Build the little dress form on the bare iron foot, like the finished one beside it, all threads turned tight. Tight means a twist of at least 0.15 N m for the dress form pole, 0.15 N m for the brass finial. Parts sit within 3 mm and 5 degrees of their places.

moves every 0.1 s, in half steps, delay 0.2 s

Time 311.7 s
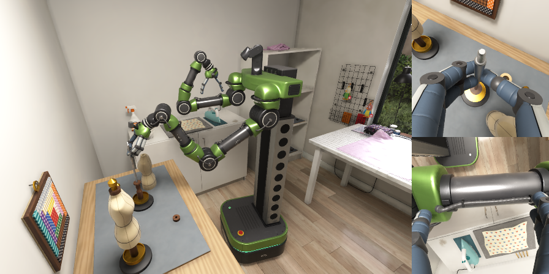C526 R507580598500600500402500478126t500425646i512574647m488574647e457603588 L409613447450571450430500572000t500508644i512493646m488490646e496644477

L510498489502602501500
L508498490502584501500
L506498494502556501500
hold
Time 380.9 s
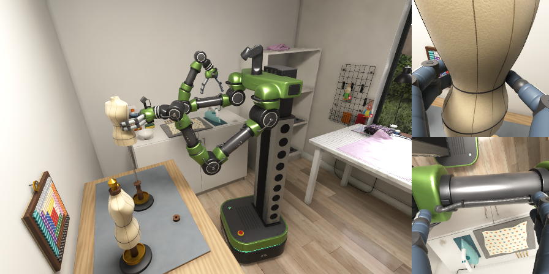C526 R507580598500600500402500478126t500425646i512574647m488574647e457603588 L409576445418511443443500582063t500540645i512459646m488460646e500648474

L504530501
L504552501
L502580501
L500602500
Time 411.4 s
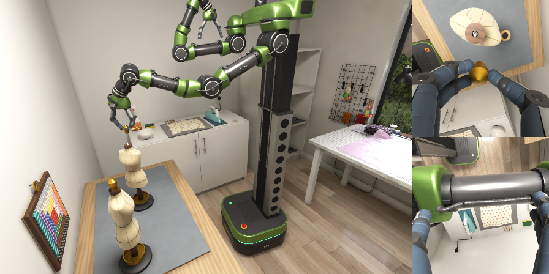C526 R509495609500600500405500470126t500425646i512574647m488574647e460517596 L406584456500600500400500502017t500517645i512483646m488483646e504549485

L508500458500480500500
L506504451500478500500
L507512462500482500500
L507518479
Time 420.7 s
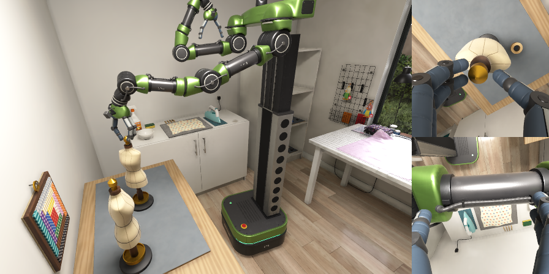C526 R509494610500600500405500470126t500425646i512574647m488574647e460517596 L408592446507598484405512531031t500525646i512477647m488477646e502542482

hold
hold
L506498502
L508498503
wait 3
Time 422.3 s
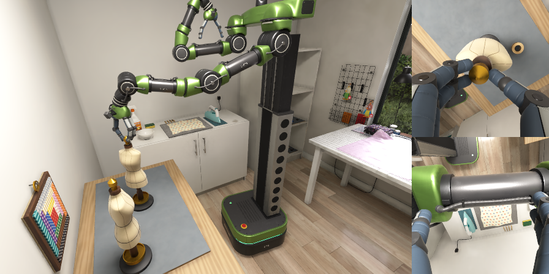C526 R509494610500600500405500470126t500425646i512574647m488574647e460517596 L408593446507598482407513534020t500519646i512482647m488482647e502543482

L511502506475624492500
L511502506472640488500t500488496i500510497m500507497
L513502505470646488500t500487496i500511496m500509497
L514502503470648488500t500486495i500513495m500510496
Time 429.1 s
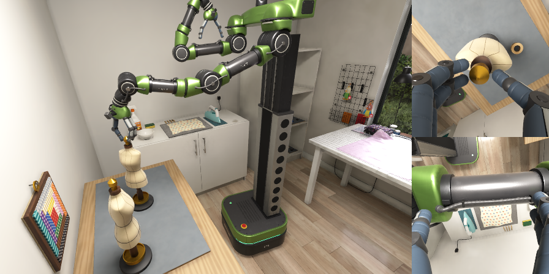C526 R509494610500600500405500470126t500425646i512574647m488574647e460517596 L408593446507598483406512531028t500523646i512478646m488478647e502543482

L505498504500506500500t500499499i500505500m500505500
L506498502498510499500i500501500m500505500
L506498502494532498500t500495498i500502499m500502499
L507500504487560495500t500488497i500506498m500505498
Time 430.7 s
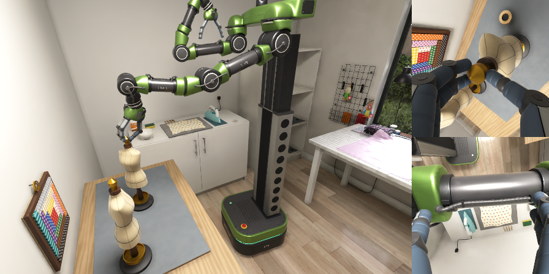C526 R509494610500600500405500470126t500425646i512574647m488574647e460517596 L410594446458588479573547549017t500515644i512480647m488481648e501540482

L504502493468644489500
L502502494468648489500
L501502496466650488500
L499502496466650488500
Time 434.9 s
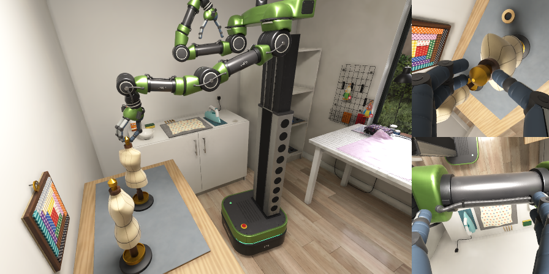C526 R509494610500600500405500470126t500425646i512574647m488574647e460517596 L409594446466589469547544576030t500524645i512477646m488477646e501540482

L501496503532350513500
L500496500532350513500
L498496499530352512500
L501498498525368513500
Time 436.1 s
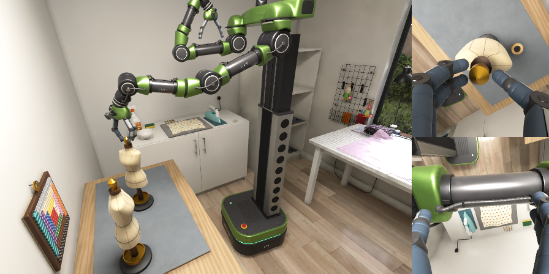C526 R509494610500600500405500470126t500425646i512574647m488574647e460517596 L408594446507598483405512530030t500524645i512477646m488477646e502543482

L505498504500504500500t500496500
L504498501498504499500t500496500i500505500m500505500
L504498501498506499500t500496500i500505500m500505500
L504498501498510499500t500496500i500501500m500505500
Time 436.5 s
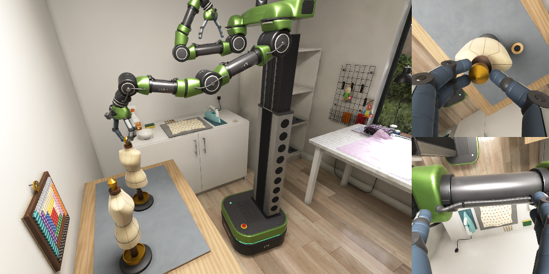C526 R509494610500600500405500470126t500425646i512574647m488574647e460517596 L408594446506598483406512532022t500520645i512481647m488481646e502543482

L505500504494532498500t500498499i500502499m500502499
L507500504487560495500t500493497i500507498m500505498
L509502505479596493500t500487495i500512496m500509496
L509502505476624490500t500490496i500509497m500507497
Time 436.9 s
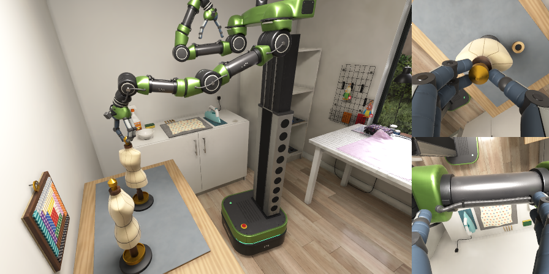C526 R509494610500600500405500470126t500425646i512574647m488574647e460517596 L408594446505598480410513541019t500519645i512482647m488483647e502543482

L511502506472640488500
L511502504472646488500t500490496i500510496m500508497
L512502502470648488500t500489496i500512495m500510496
L513500500470648488500t500489496i500514495m500512496
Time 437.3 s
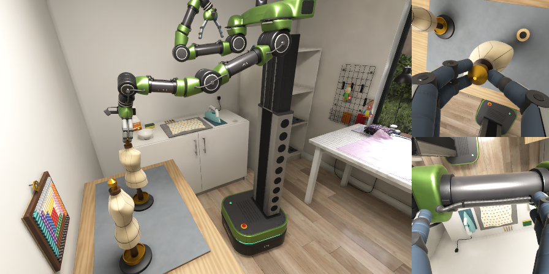C526 R509495610500600500405500470126t500425646i512574647m488574647e460517596 L409594447492594467457527586017t500517644i512482647m488483646e502542482

L511500498470648488500
L511500498470648488500t500490497i500515494
L510500495468646487500m500513495
L508500494468644487500
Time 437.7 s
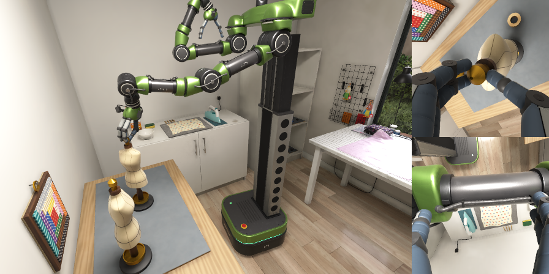C526 R509494610500600500405500470126t500425646i512574647m488574647e460517596 L410594447468589468536542583017t500515643i512480648m488482647e502541482

L506500494468644487500
L504498493468644489500
L502498494468646489500t500492499m500515494
L502498494467648491500
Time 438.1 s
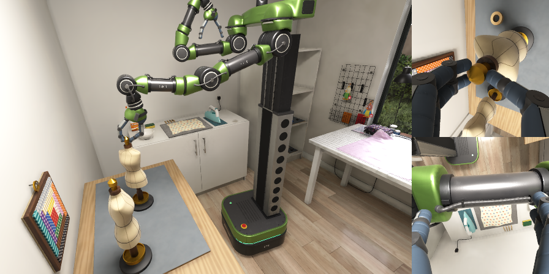C526 R509494610500600500405500470126t500425646i512574647m488574647e460517596 L410594446454588490588547512017t500516643i512481647m488481648e501539482

L499500496468648489500
L499502497467650491500t500489497i500513495
L498500499467650491500
L498502499467650491500
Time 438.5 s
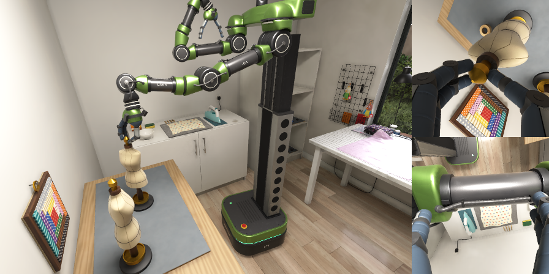C526 R509494609500600500405500470126t500425646i512574647m488574647e460517596 L410594445461591512566537435018t500518645i512483646m488483647e501540482

L497500501467650491500t500487495i500510496m500512495
L497500501467648491500
L497500503467648491500t500486495i500508498m500510496
L497500503469642492500
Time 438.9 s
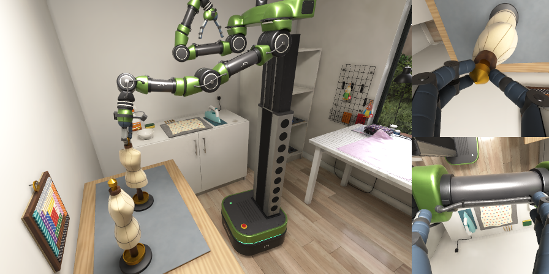C526 R509495610500600500405500470126t500425646i512574647m488574647e460517596 L409594445479595522503523403017t500519645i512485645m488484646e501541482

L497500503473626493500
L499500504478602497500
L499500504485566499500
L501498503
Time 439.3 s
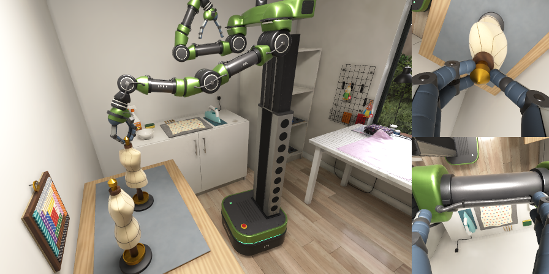C526 R509494610500600500405500470126t500425646i512574647m488574647e460517596 L409594445501599513429510431017t500519645i512485645m488486645e502543483

hold
hold
hold
hold
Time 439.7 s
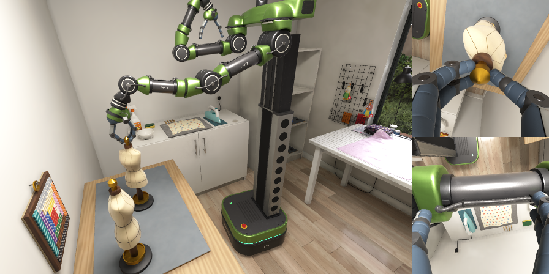C526 R509494610500600500405500470126t500425646i512574647m488574647e460517596 L409594445503600509419508441017t500519645i512485645m488485645e502543483

Lt500493498i500504499m500504499
L504498501500498500500t500501500i500501500m500501500
L504498501504476501500t500502500i500499500m500499500
L506500500509448505500t500503500i500497500m500498500
L507500498518410508500t500503500i500496500m500496500
L509500499524382510500t500503500i500496500
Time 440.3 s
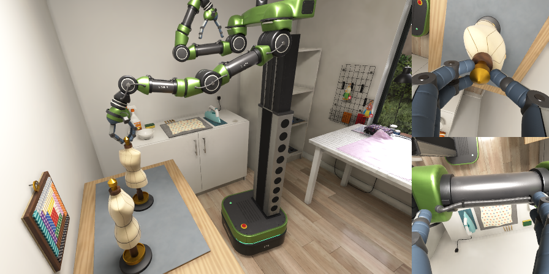C526 R509494610500600500405500470126t500425646i512574647m488574647e460517596 L409594445502599511423508436020t500521646i512484646m488484645e502543483

L511498498528362512500m500497500
L511498499528354512500i500497501m500497501
L510498501528350512500i500497501m500497501
L509498503528350510500m500497501
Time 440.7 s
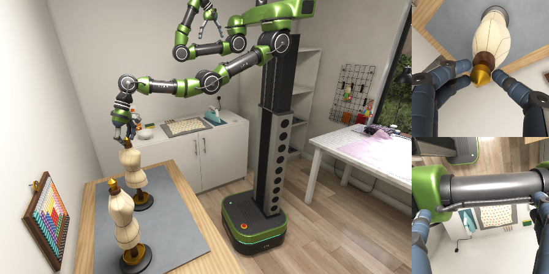C526 R509494610500600500405500470126t500425646i512574647m488574647e460517596 L409594445486597521478517404027t500524646i512480646m488480645e502544483

L509498503530350510500i500498500
L511498506530350510500
L511500506530350510500m500499500
L508498507530350510500
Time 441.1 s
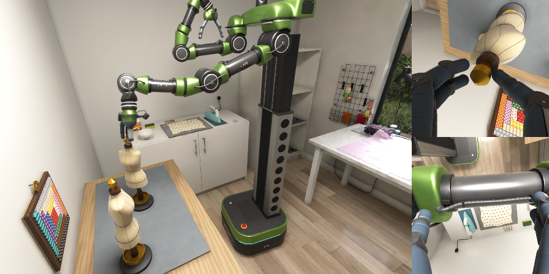C526 R509494610500600500405500470126t500425646i512574647m488574647e460517596 L409594446463592514555534424030t500524646i512477647m488478646e501542483

L508498507530352510500
L508498507530352510500
L506498506530354510500
L504498508530354510500
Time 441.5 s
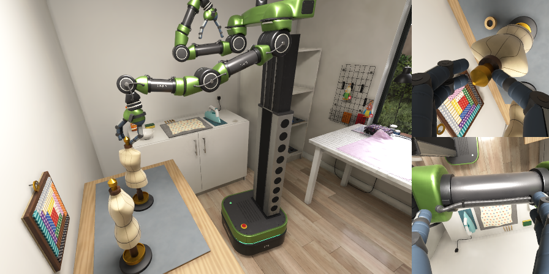C526 R509494610500600500405500470126t500425646i512574647m488574647e460517596 L409595446453588493588547497030t500524646i512477646m488477646e501541482

L502498507530354510500
L502496507530352510500
L502496505532352511500
L501496504532350513500
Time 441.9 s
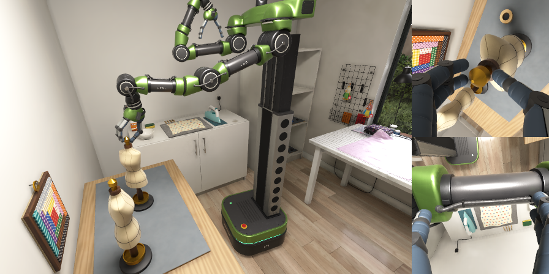C526 R509494610500600500405500470126t500425646i512574647m488574647e460517596 L409595446463588471555546570030t500524646i512477646m488477646e501540482

L501498503532350513500
L499496502532350513500
L500496500532350513500
L500496500532354513500
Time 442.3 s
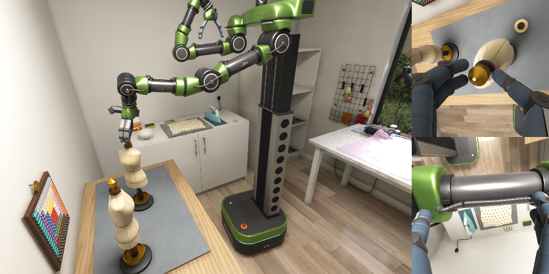C526 R509494610500600500405500470126t500425646i512574647m488574647e460517596 L409594446489593465468529590030t500524646i512477646m488477646e502542482

L501498498528370512500
L501498498522392510500
L502498501514430507500
hold
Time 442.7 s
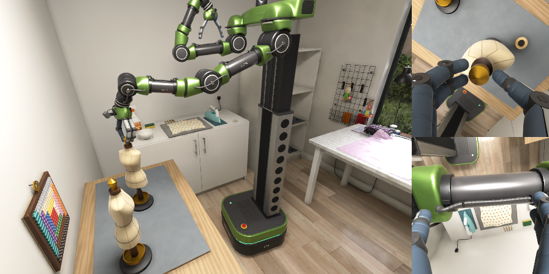C526 R509494610500600500405500470126t500425646i512574647m488574647e460517596 L409594446504597478415515550030t500524646i512477646m488477646e502543482

hold
hold
hold
L504494501498502499500t500495500i500504500m500504500
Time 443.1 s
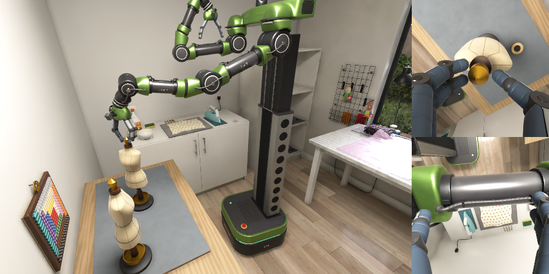C526 R509494610500600500405500470126t500425646i512574647m488574647e460517596 L408594446506598484405511530030t500524646i512477646m488477646e502543482

L504492499497504501500i500505500m500505500
Lt500495500
L506494502499504502500t500495500i500505500m500505500
L506496502500504500500t500495500i500505500m500505500
L506498502498510499500t500499500i500502500m500501500
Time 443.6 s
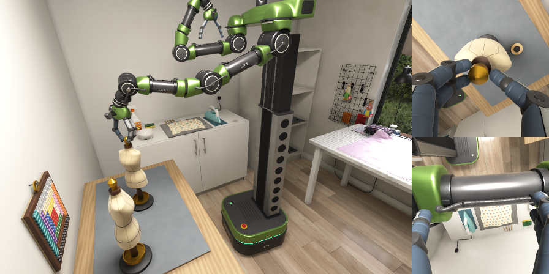C526 R509494610500600500405500470126t500425646i512574647m488574647e460517596 L408594446506598483406511532022t500520646i512481646m488481646e502544482

L505498504492532497500t500494498i500504499m500504499
L507500504487560495500t500488495i500508497m500508497
L506500506479594493500t500484493i500511496m500511496
L509500505474620489500
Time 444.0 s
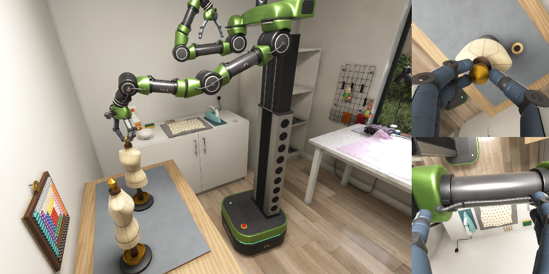C526 R509494610500600500405500470126t500425646i512574647m488574647e460517596 L408594446505598481408512538019t500519646i512482647m488482647e503544482

L511500506472636488500t500485494i500512496m500512496
L511500504470642488500i500513495
L512500502470644488500
L513500498470646488500t500487495m500513495
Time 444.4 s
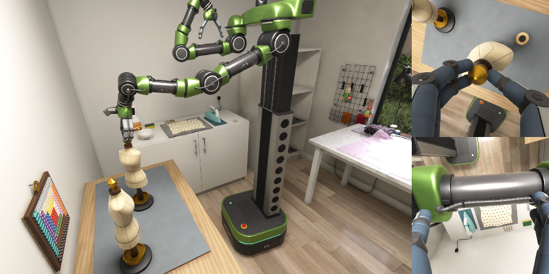C526 R509495610500600500405500470126t500425646i512574647m488574647e460517596 L408594446494594468447524581017t500516644i512482647m488483647e502543482

L511500498470646488500
L512502496468644487500
L510502495468642487500t500488496i500514494m500515493
L510502495468642487500
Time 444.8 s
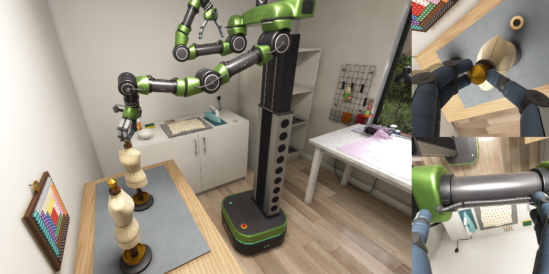C526 R509494610500600500405500470126t500425646i512574647m488574647e460517596 L409594447471590466524541588016t500515644i512482647m488481648e502542482

L508502494468640487500
L507504492468640487500
L505504491467640486500
L503504492467642486500
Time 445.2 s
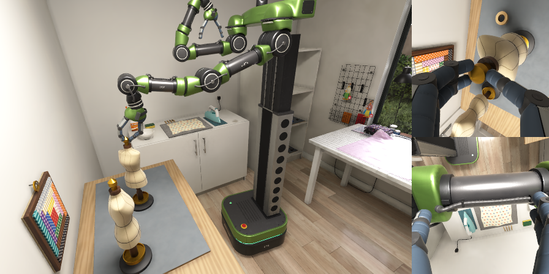C526 R509494610500600500405500470126t500425646i512574647m488574647e460517596 L410594446453587485583549526015t500516644i512484646m488482646e502541482

L500504494465644484500
L499504496462644483500i500511497m500512496
L496504499453640477500
L497504501443632474500
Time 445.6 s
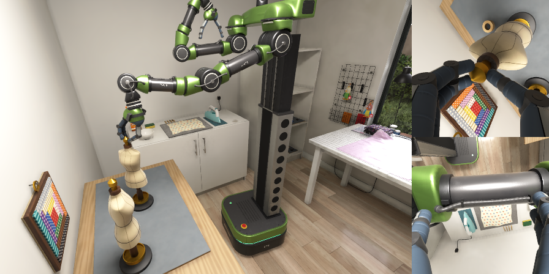C526 R509494610500600500405500470126t500425646i512574647m488574647e460517596 L410593445455589505580542458015t500516645i512484645m488484646e501541482

L496504505442614478500
L498506506450594485500t500485495i500509498m500508498
L499506504467560493500
L501506503480532497500
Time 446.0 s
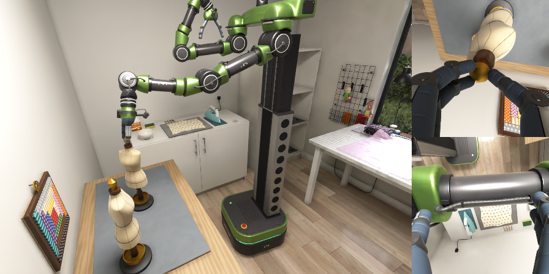C526 R509494610500600500405500470126t500425646i512574647m488574647e460517596 L410593445473596507529515406015t500517645i512486645m488486645e501544486

L502508501t500483493i500507498m500506499
hold
hold
hold
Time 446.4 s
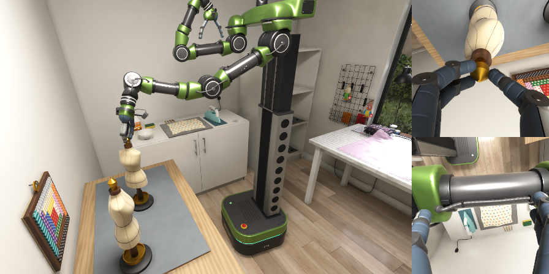C526 R509494610500600500405500470126t500425646i512574647m488574647e460517596 L410593445477597500503501400015t500518646i512486645m488486644e503551489

L500510500498518499500t500475487i500514495m500513496
L500512500498538499500t500466480i500521491m500520492
L501514498500558500500t500466479i500521490
L501514498497568501500i500522490
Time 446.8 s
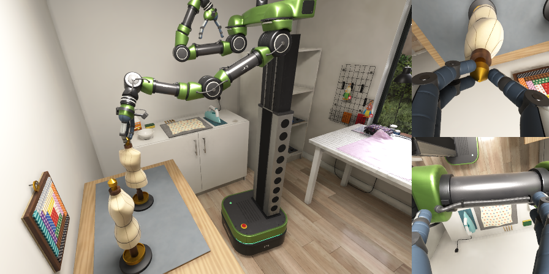C526 R509494610500600500405500470126t500425646i512574647m488574647e460517596 L409593445477597502495501400014t500518646i512486645m488486644e504552489

L500512500497568501500m500521491
L500512500497562501500
L500512500497542501500
L499512502497524501500
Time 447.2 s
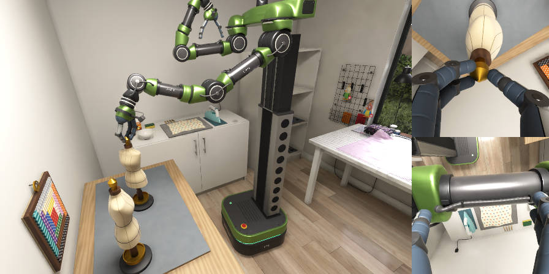C526 R509494610500600500405500470126t500425646i512574647m488574647e460517596 L409593445479597511459501409014t500517645i512486645m488486644e507556486

L501512503
hold
hold
hold
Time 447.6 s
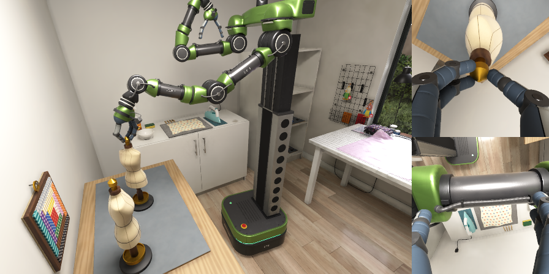C526 R509494610500600500405500470126t500425646i512574647m488574647e460517596 L409593445480597513450501414014t500517645i512486645m488486644e508556485

L501512503496514501500
L501512503496530501500
L499512502497546501500
L499512502497554501500
L499512502497554501500t500466480m500520492
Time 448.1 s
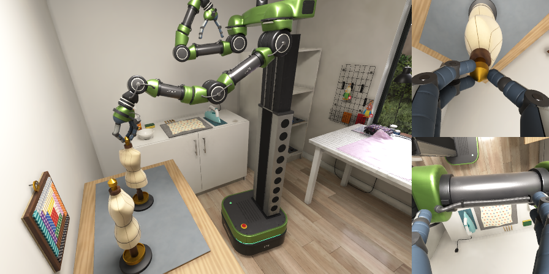C526 R509494610500600500405500470126t500425646i512574647m488574647e460517596 L409593445482597515439501421014t500517645i512486645m488486644e508556483

L499512502497548501500
L501512503497534501500
hold
hold
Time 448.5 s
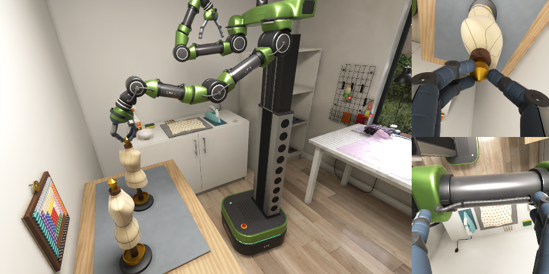C526 R509494610500600500405500470126t500425646i512574647m488574647e460517596 L409593445487597519421501439014t500517645i512486645m488486644e508554481

hold
hold
L503512503499502504500t500473486i500517493m500515495
L503512503499500502500t500490496i500506498m500505498
L503508503499482502500t500501500i500499500m500499500
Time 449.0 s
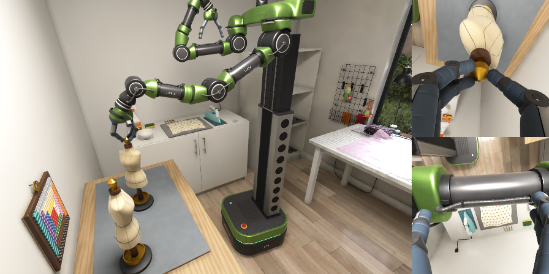C526 R509494610500600500405500470126t500425646i512574647m488574647e460517596 L409593445488597519418501443014t500517645i512486645m488486644e508553480

L502504505497460501500t500502500i500498500m500498500
L504502506497434501500t500503500i500496501m500496501
L504502506497412501500t500503500i500496500m500495501
L505502504499398502500t500504500i500494501m500492502
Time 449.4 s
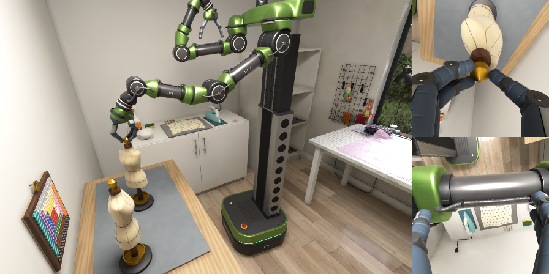C526 R509494610500600500405500470126t500425646i512574647m488574647e460517596 L409593445484597516429501429019t500521646i512483645m488485644e509555482

L502498505499394502500t500504500m500492502
L503496503497402501500i500496501m500495502
L503494503498418499500t500501500m500498501
L504496501498446499500
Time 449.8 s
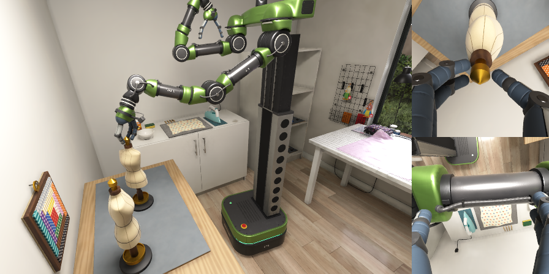C526 R509494610500600500405500470126t500425646i512574647m488574647e460517596 L409594445478597505479501402030t500525646i512478646m488476646e506555488

hold
hold
hold
hold
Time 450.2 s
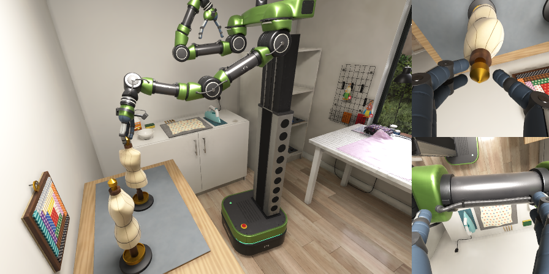C526 R509494610500600500405500470126t500425646i512574647m488574647e460517596 L409593445477597499503500400031t500525646i512477646m488476647e504552489

hold
Li500499500
hold
L503498503
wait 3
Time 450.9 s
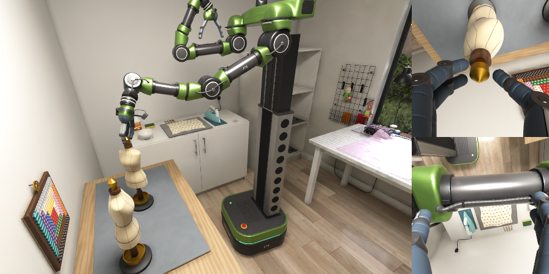C526 R509494610500600500405500470126t500425646i512574647m488574647e460517596 L409593445477597499503500400031t500525646i512476646m488476647e504551489

L503500499t500495500i500504500m500505500
L503502499500502500500i500505500
L503502499500504500500t500495500m500505500
L504500499t500495500i500505500m500505500
L504498499500506500500t500495500i500505500m500505500
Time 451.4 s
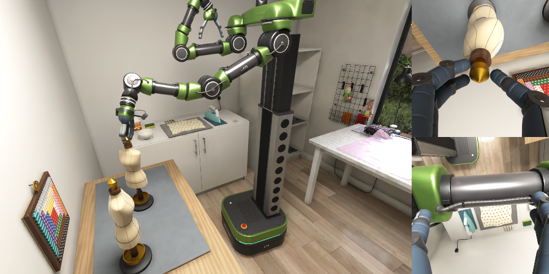C526 R509494610500600500405500470126t500425646i512574647m488574647e460517596 L409594445478597500502500400023t500521646i512480646m488480647e503551489

L504498499499508502500t500499500i500500501m500505500
L504502499499520502500t500494498i500504499m500505499
L504506499500532500500t500481491i500515494m500514494
L504506499500542500500t500471484i500524489m500522489
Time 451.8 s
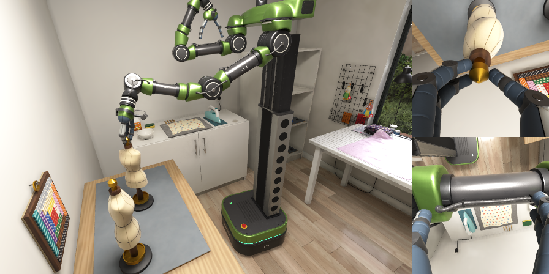C526 R509494610500600500405500470126t500425646i512574647m488574647e460517596 L409594445477597500498500400020t500519646i512481647m488483647e504552489

L504504499500544500500t500475487i500521491m500519491
L504502499500532500500t500473486i500522490m500521490
Lt500471484i500525489m500524489
L504502501500508500500t500470483i500526488m500525488
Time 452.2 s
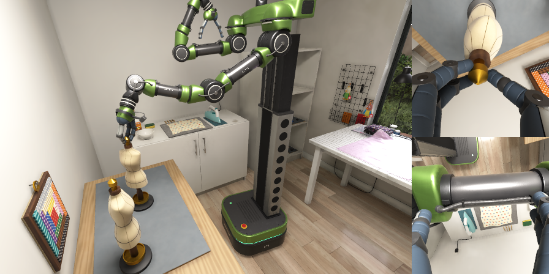C526 R509494610500600500405500470126t500425646i512574647m488574647e460517596 L409594445478597505477500403015t500516644i512483646m488484646e506555488

hold
hold
hold
L504502501500516500500
L504502501500530500500
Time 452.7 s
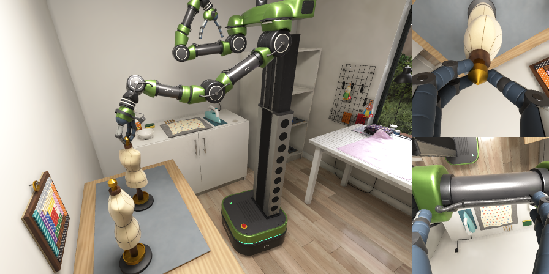C526 R509494610500600500405500470126t500425646i512574647m488574647e460517596 L409594445478597507472500404015t500516644i512483646m488484646e507555487

L504502501500542500500
L504502501497544501500
L504502501497532501500
hold
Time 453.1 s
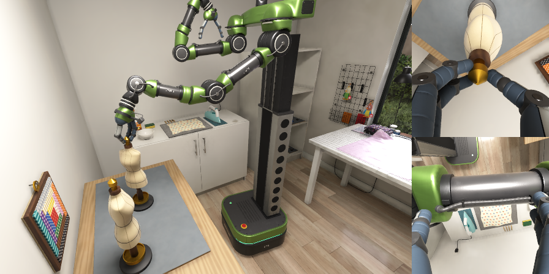C526 R509495610500600500405500470126t500425646i512574647m488574647e460517596 L409594445479597509461500408015t500516644i512483646m488484646e507556486

L504502501500508500500
hold
hold
hold
